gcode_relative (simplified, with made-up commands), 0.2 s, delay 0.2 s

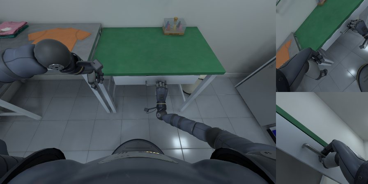R 572 -139 675, 98 1 -18, 18 1 98, 0, tips 14 43 122, 19 51 124, 4 49 122, -12 48 121, -27 54 109. L 406 183 884, -17 3 -98, -96 20 17, 27, tips 15 -26 124, 21 -68 125, 4 -68 125, -12 -68 122, -27 -70 109. Base. Head 0 57. Camera 121 0 1264, 54 0 -84, 0 -100 0

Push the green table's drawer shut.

T1 G91 G1 X4.5 Y0.1 Z-0.2
T1 M100 (ring) 0.0 -1.1 0.0
T2 G91 G1 X0.0 Y0.0 Z0.0 A0.0 B0.0 C0.0 S27.6
